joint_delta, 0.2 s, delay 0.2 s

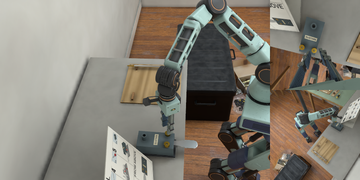R joints 10 48 77 105 129 -70 38, 376 318 940, 1 1 -100, 71 -71 0, 36. Torso joints 309. Base. Camera 113 1065 1957, 33 -63 -71, -92 -39 -9

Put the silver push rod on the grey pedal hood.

R606460553491547456445494 B500500500
